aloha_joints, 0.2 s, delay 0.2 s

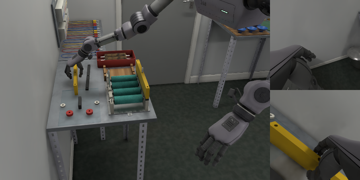R joints 29 25 37 36 -33 -16, 555 -543 36, 2 3 -100, 97 -23 1, 41, tips 15 19 124, 23 74 126, 5 75 125, -13 75 122, -34 75 110. L joints -39 62 132 17 -50 51, 355 387 235, 0 0 -100, -100 0 0, 96, tips 15 12 123, 26 -105 124, 5 -106 125, -16 -106 122, -40 -102 103. Torso joints 668. Base. Camera 840 729 836, -39 -71 -58, -88 47 2
[-0.673, 1.088, 2.312, 0.291, -0.881, 0.886, 1.00, 0.015, 0.012, 0.123, 0.026, -0.105, 0.124, 0.005, -0.106, 0.125, -0.016, -0.106, 0.122, -0.040, -0.102, 0.103, 0.504, 0.443, 0.641, 0.621, -0.579, -0.273, 0.42, 0.015, 0.019, 0.124, 0.023, 0.074, 0.126, 0.005, 0.075, 0.125, -0.013, 0.075, 0.122, -0.034, 0.075, 0.110, 0.668, 0.000, 0.000, 0.000]

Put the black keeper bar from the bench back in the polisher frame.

[-0.674, 1.089, 2.313, 0.290, -0.880, 0.888, 1.00, 0.015, 0.012, 0.123, 0.026, -0.105, 0.124, 0.005, -0.106, 0.125, -0.016, -0.106, 0.122, -0.040, -0.102, 0.103, 0.443, 0.460, 0.776, 0.582, -0.644, -0.186, 0.42, 0.015, 0.019, 0.124, 0.023, 0.074, 0.125, 0.005, 0.075, 0.125, -0.013, 0.074, 0.122, -0.033, 0.075, 0.110, 0.668, 0.000, 0.000, 0.000]
